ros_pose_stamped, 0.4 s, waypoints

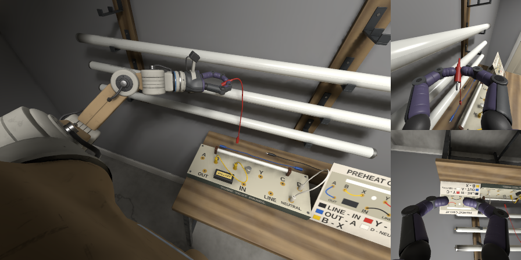R 344 -347 963, 58 27 -77, -42 91 0, 25, tips 0 -21 130, 0 21 131. L 507 317 1140, 83 -54 -11, -55 -84 0, 7, tips 0 16 130, 0 -7 129. Base. Head 44 44. Camera 77 56 1404, 52 49 -70, 69 -72 0
right_pose: {position: {x: 0.3443, y: -0.3470, z: 0.9634}, orientation: {x: -0.202, y: 0.918, z: 0.073, w: 0.333}}
right_gripper: {position: 0.0249}
right_thumb: {thumb_x: 0.0000, thumb_y: -0.0210, thumb_z: 0.1299}
right_index: {index_x: 0.0000, index_y: 0.0205, index_z: 0.1307}
left_pose: {position: {x: 0.5073, y: 0.3173, z: 1.1398}, orientation: {x: 0.714, y: -0.212, z: 0.639, w: 0.191}}
left_gripper: {position: 0.0069}
left_thumb: {thumb_x: 0.0000, thumb_y: 0.0161, thumb_z: 0.1300}
left_index: {index_x: 0.0000, index_y: -0.0074, index_z: 0.1292}
base: {forward: 0.0000, left: 0.0000, turn_left: 0.000}
head: {pan: 0.761, tilt: 0.773}

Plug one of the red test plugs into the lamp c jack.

right_pose: {position: {x: 0.3444, y: -0.3474, z: 1.0022}, orientation: {x: -0.203, y: 0.918, z: 0.073, w: 0.332}}
right_gripper: {position: 0.0244}
right_thumb: {thumb_x: 0.0000, thumb_y: -0.0212, thumb_z: 0.1298}
right_index: {index_x: 0.0000, index_y: 0.0202, index_z: 0.1308}
left_pose: {position: {x: 0.5078, y: 0.3169, z: 1.1782}, orientation: {x: 0.714, y: -0.213, z: 0.639, w: 0.191}}
left_gripper: {position: 0.0000}
left_thumb: {thumb_x: 0.0000, thumb_y: 0.0080, thumb_z: 0.1243}
left_index: {index_x: 0.0000, index_y: 0.0017, index_z: 0.1241}
base: {forward: 0.0001, left: -0.0001, turn_left: 0.000}
head: {pan: 0.758, tilt: 0.773}
